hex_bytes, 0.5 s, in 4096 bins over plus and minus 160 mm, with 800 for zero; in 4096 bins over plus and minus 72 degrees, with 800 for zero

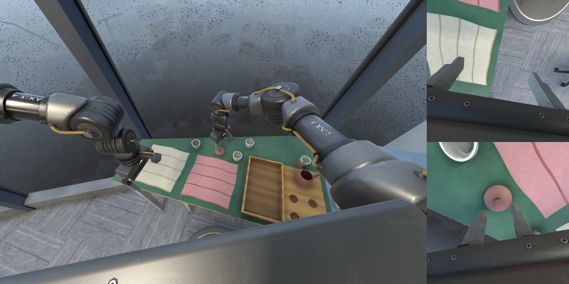R 37 656 489, 0 100 0, -68 0 -73, 41. L -260 512 237, 0 100 0, -30 0 -95, 110. Base. Camera 734, 0 79 61, 100 0 0

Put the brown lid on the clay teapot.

80E7F693B7F6800800A10800800800800800800000800800800
